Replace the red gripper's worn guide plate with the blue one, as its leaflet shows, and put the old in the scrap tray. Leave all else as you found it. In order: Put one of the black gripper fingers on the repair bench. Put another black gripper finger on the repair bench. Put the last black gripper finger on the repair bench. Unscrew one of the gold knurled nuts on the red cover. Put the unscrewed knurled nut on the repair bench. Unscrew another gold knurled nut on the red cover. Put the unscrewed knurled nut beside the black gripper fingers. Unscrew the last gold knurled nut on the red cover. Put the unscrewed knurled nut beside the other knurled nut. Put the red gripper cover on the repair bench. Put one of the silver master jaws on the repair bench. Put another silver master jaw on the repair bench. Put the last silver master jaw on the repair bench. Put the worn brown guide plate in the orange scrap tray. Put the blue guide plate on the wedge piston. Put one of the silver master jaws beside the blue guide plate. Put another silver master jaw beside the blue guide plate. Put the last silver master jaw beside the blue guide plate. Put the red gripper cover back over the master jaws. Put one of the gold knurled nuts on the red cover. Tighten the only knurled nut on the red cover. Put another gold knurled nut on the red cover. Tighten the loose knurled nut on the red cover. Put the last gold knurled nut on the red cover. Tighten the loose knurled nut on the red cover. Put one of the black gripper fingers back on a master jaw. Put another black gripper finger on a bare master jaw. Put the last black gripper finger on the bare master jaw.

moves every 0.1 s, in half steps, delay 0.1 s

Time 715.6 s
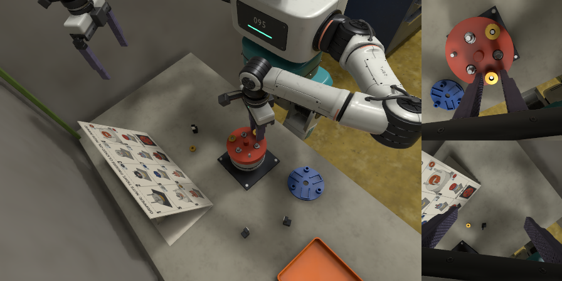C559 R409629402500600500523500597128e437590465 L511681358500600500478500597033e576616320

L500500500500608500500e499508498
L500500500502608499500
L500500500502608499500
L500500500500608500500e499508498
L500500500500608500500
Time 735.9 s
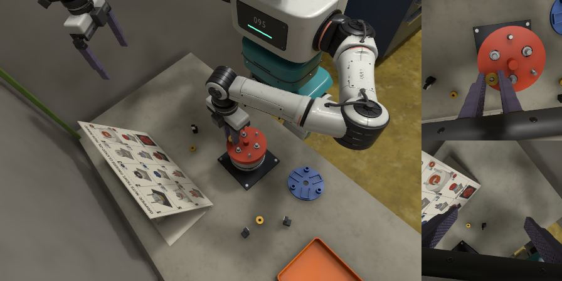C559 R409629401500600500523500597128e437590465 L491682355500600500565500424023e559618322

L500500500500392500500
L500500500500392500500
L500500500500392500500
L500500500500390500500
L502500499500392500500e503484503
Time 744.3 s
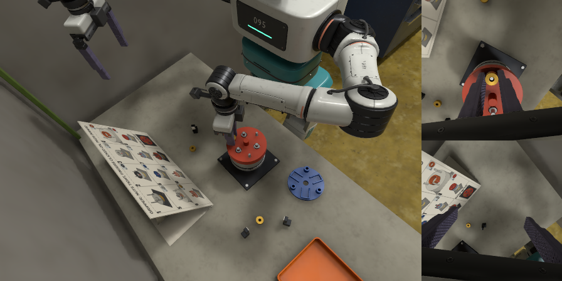C559 R408629402500600500523500597128e437590465 L491681355500600500514500599023e560610324

L502500501499392498500
L502500501499392498500e500480506
L502500501500392500500
L502500501500392500500
L502500501500392500500e499478511
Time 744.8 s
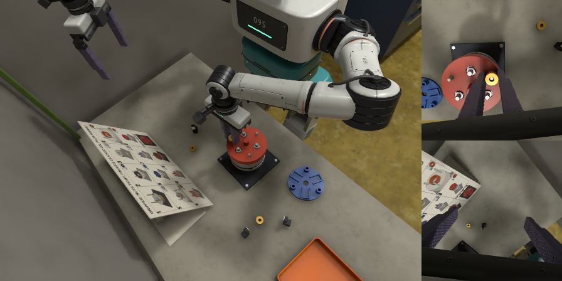C559 R408629401500600500523500597128e437590465 L491681355500600500422500562023e560605325

L502500501500392500500
L501500502500392500500
L501500502500392500500
L501500502500392500500
L501500502500398500514e499476513
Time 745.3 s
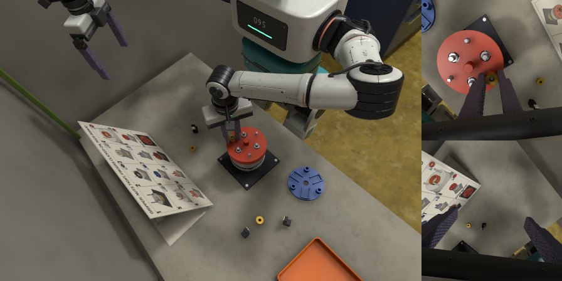C559 R409629401500600500523500597128e437590465 L491681354500600500404500474023e560600327

L501500502500438500510
L501500502500480500500
hold
hold
hold
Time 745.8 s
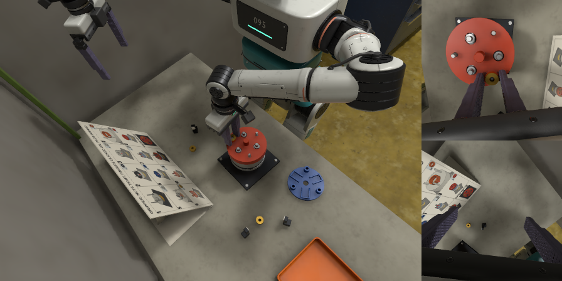C559 R409629401500600500523500597128e437590465 L492681355500600500435500424033e560597329

L499500498500508500500
L499500498500546500500
L500500500500588500500
L500500500500604500500
L500500500500608500500
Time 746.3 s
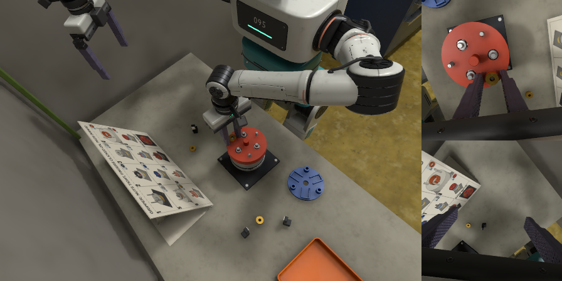C559 R409629401500600500523500597128e437590465 L491681355500600500413500451033e560599328

L500500500500608500500e500518492
L500500500500608500500
L500500500500608500500
L499500498500608500500e500516494
L500500500500608500500
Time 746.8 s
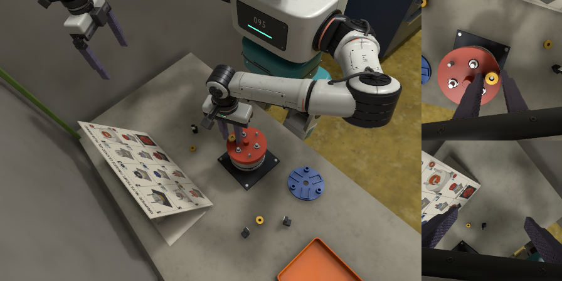C559 R409629401500600500523500597128e437590465 L491681355500600500414500551033e560605325

L500500500500608500500
L500502500500608500500
L500500500500608500500e499512496
L500500500500608500500
L500500500500608500500
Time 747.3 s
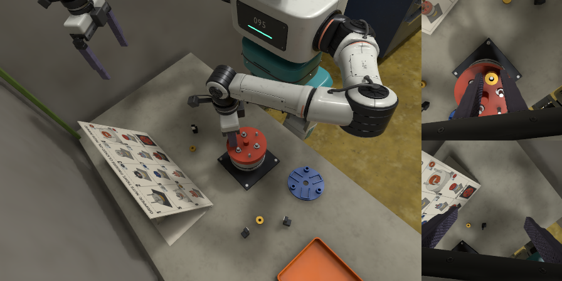C559 R409629401500600500523500597128e437590465 L491681355500600500500500600033e560610324

L500500500500608500500
L500500500500608500500e498508499
L500502500499608498500
L500500500499608498500
L500500500502608499500
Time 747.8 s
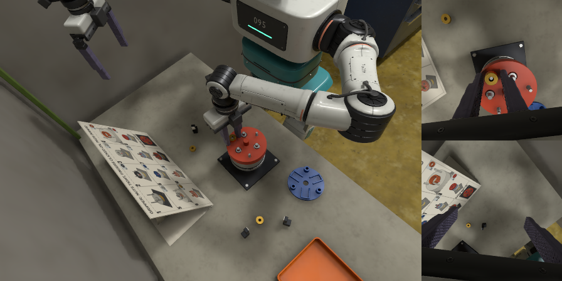C559 R409629401500600500523500597128e437590465 L492681355500600500586500550033e559613323

L500500500502608499500
L500500500500608500500e498508499
L500500500500608500500
L500500500500608500500
L500500500500608500500
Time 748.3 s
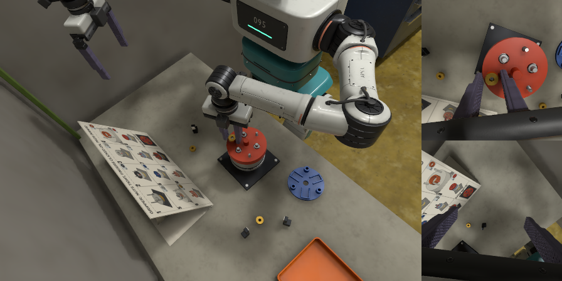C559 R409629401500600500523500597128e437590465 L491681355500600500587500451033e559617322

L500500500500608500500e499508498
L500500500500608500500
L500500500500608500500
L500500500500600500500e496504501
L500500500500560500500
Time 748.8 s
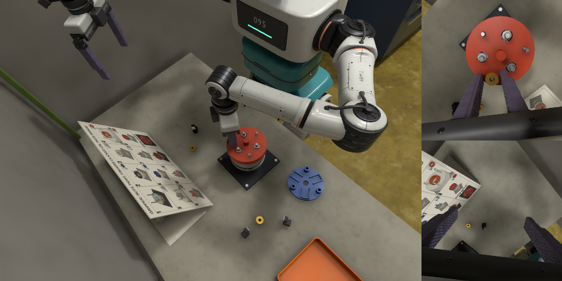C559 R409629401500600500523500597128e437590465 L492681355500600500501500400033e558621321

L500500500500520500500
hold
L500500500500500500467
hold
hold
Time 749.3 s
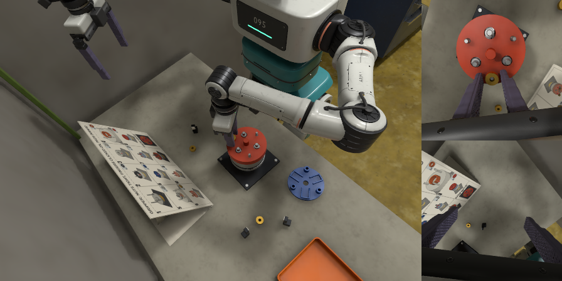C559 R409629401500600500523500597128e437590465 L492681355500600500474500403033e558621321

hold
hold
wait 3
L501500502500454500500
L501500502500408500500
L500500500500392500500
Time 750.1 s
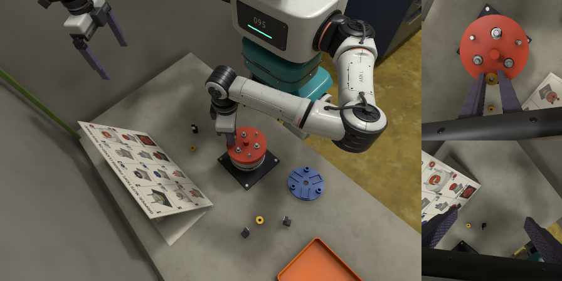C559 R409629401500600500523500597128e437590465 L491681355500600500498500400023e558620321

L500500500500392500500e504488501
L500500500500392500500
L500500500500392500500
L500498500500392500500e501484504
L500498500500392500500
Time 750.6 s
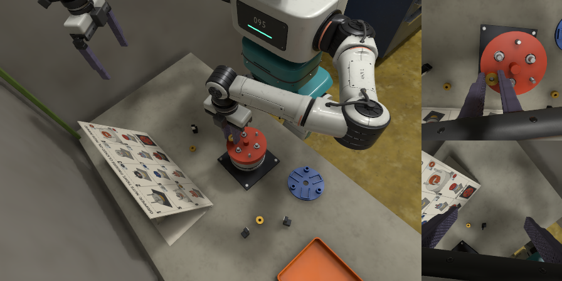C559 R409629401500600500523500597128e437590465 L491681355500600500585500448023e559618322

L500498500499392498500
L500498500499392498500
L502498499500392500500e501484504
L502498499500392500500
L502498499499390498500
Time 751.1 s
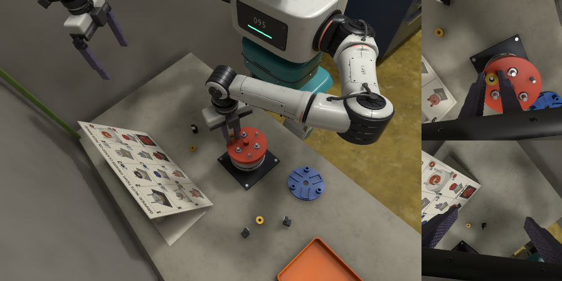C559 R408629401500600500523500597128e437590465 L491681355500600500588500547023e560614322

L502498499499392498500e500480506
L502498499500392500500
L502498499500392500500
L502496499499392498500
L502496501499392498500
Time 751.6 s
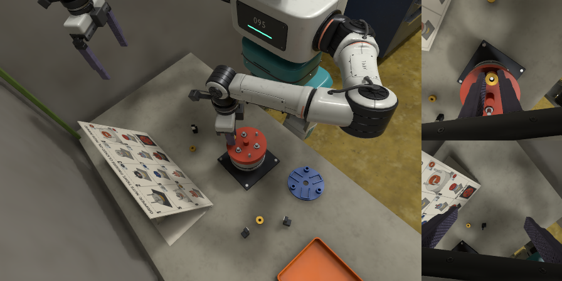C559 R408629401500600500523500597128e437590465 L491681355500600500504500600023e560610324

L502496501500392500500e502478508
L502496501500392500500
L502496501499392498500
L502496501500392500500
L502496501500392500500e501476510
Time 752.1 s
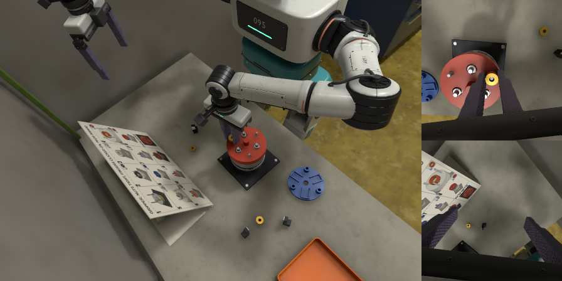C559 R408629401500600500523500597128e437590465 L491681354500600500416500554023e560605325

L502496501499392498500
L501496502500392500500
L501498502500392500500
L500498500500392500500
L500500500500400500500e499476513
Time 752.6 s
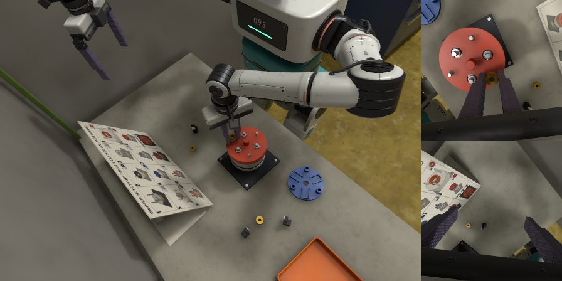C559 R409629401500600500523500597128e437590465 L491680355500600500411500454023e560600328

L500500500500438500500
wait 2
L500500500500500500500
hold
L500498500
L500488500
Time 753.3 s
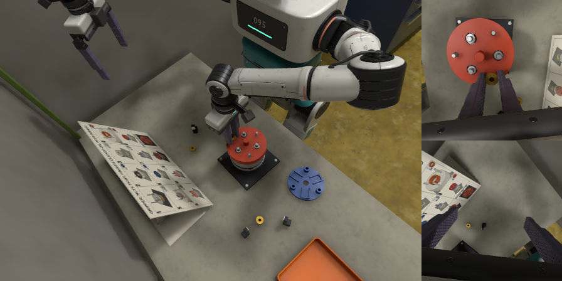C559 R409629401500600500523500597128e437590465 L491680355500600500435500424023e560596329

L499478502
L490476509500506500500
L477482516500516500500
L460502527500524500500
L446524539500532500500
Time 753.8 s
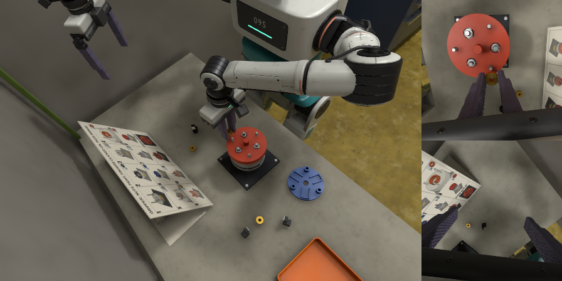C559 R409629401500600500523500597128e437590465 L488676357500600500429500430023e558595331

L441538543500536500500
L444546540501536502500
L448552539501534502500
L450556536501534502500
L455560533501536502500
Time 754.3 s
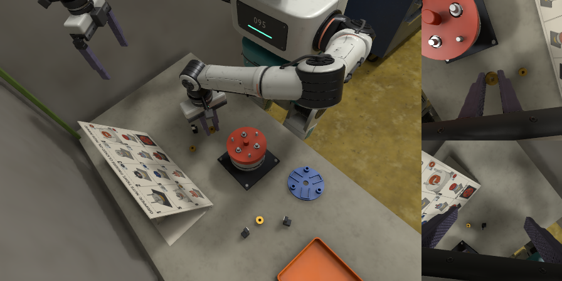C559 R409629401500600500523500597128e437590465 L473688368501600500410501457023e539601336

L458564530501536502500
L466568526501534502500
L472572520501534502500
L483568513501530502500
L491560506501524502500
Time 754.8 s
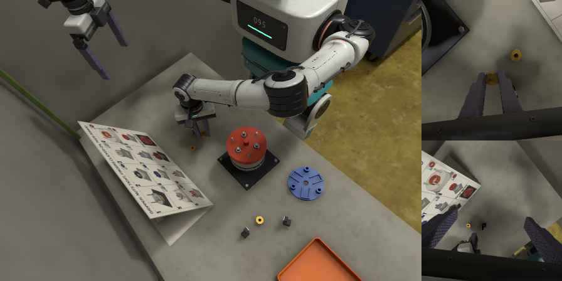C559 R408629401500600500523500597128e437590465 L463707375501600500400501490023e526614341

L496542501500514500500
L498526501
L500512500
hold
hold
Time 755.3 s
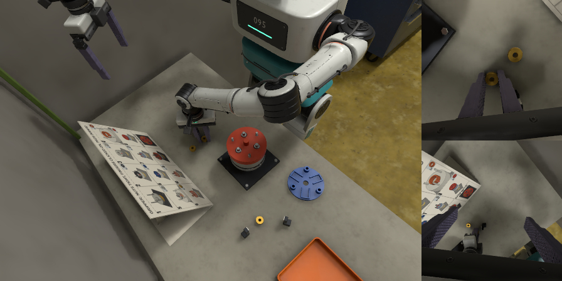C559 R409629401500600500523500597128e437590465 L462715376500600500400500499023e523620342

L502500499500500500515
L502500499500500500510
hold
hold
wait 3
L500500500500500500505
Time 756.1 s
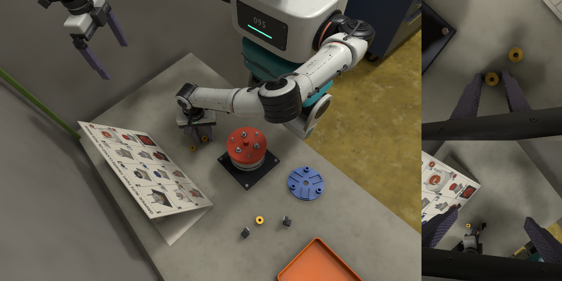C559 R409629401500600500523500597128e437590465 L462715376500600500400500499038e523620342

hold
hold
L498492501
L498474501
L503450497500502500500
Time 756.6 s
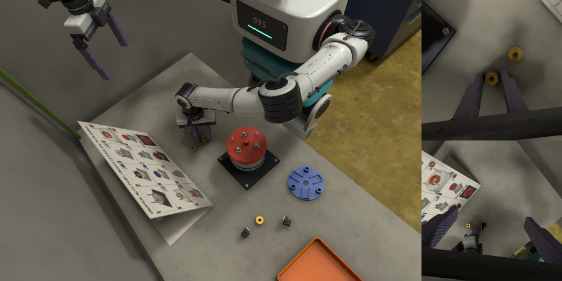C559 R409629401500600500523500597128e437590465 L462714376500600500400500499033e523620342

L509424494500510500500
L520410488500514500494
L534408480500516500500e545446482
L548416471500518500500
L558424462499516498500
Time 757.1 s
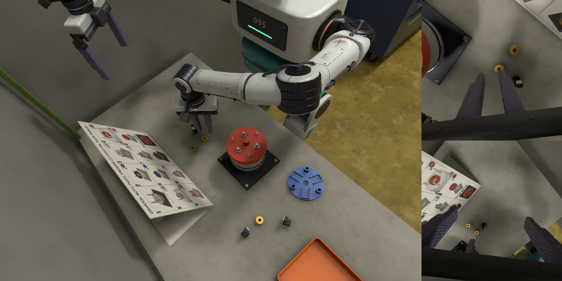C559 R408629401500600500523500597128e437590465 L468692372499600500401499510027e531608339

L567434455499516498500
L574444453501518498500
L580454450501516498500
L583464447499516498500
L581480447499516498500
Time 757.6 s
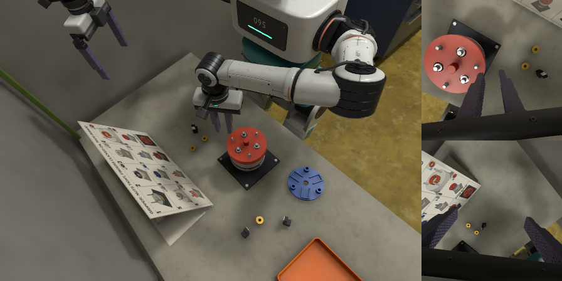C559 R409629401500600500523500597128e437590465 L488675360499600500403499526027e554601329

L574496453499514498500
L555514465499510498500
L526532483499506498500
L509538494e501510496
L501530498e496504499
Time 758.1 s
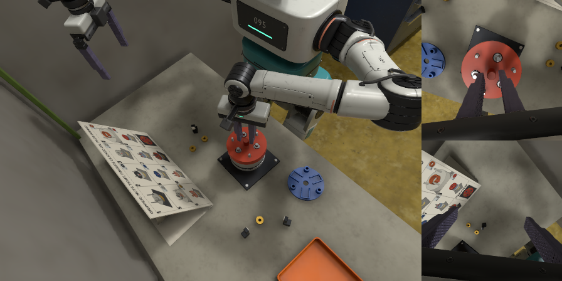C559 R409629401500600500523500597128e437590465 L502678351499600500406499535027e572605323

L500520500
hold
hold
L500500500500500500473
hold
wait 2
